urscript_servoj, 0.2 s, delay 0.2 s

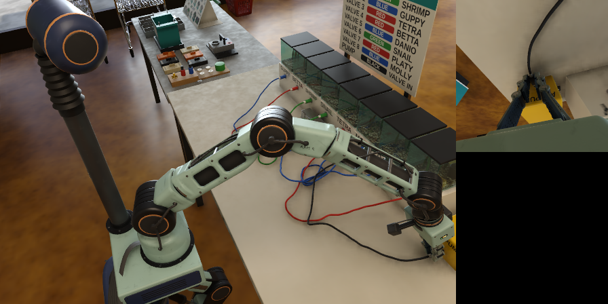R joints 15 51 -19 70 32 46 -43, 681 -275 48, 34 -1 -94, 3 100 -1, 13. Torso joints 273. Base. Camera 54 -683 929, 20 75 -63, 94 -34 -10
servoj([0.2677, 0.8936, -0.3301, 1.2161, 0.5524, 0.8003, -0.7509])
rq_move(230)
set_torso([0.273])
set_base([0.000, 0.000, 0.0000])

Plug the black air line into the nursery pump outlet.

servoj([0.2666, 0.9275, -0.3334, 1.1538, 0.5472, 0.8246, -0.7275])
rq_move(255)
